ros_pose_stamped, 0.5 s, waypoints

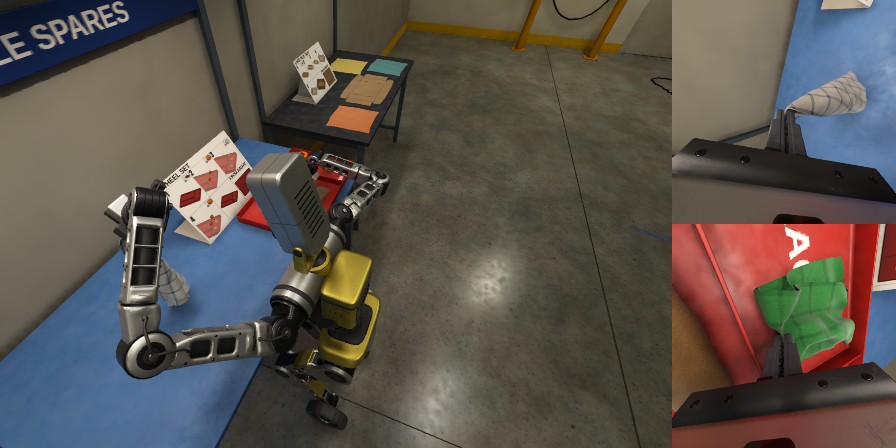R 364 -520 35, 46 1 -89, 89 2 46, 3. L 446 197 427, 71 1 -70, -70 -2 -71, 2. Base. Camera -219 475 1005, 25 -63 -74, -93 -37 0
right_pose: {position: {x: 0.3639, y: -0.5202, z: 0.0345}, orientation: {x: 0.678, y: 0.695, z: 0.169, w: 0.168}}
right_gripper: {position: 0.0030}
left_pose: {position: {x: 0.4462, y: 0.1970, z: 0.4268}, orientation: {x: -0.661, y: 0.643, z: -0.273, w: 0.274}}
left_gripper: {position: 0.0019}
base: {forward: 0.0000, left: 0.0000, turn_left: 0.000}

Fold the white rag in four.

right_pose: {position: {x: 0.3576, y: -0.5207, z: 0.0424}, orientation: {x: 0.678, y: 0.695, z: 0.169, w: 0.168}}
right_gripper: {position: 0.0113}
left_pose: {position: {x: 0.4464, y: 0.1970, z: 0.4268}, orientation: {x: -0.660, y: 0.644, z: -0.273, w: 0.274}}
left_gripper: {position: 0.0034}
base: {forward: -0.0002, left: 0.0000, turn_left: 0.000}
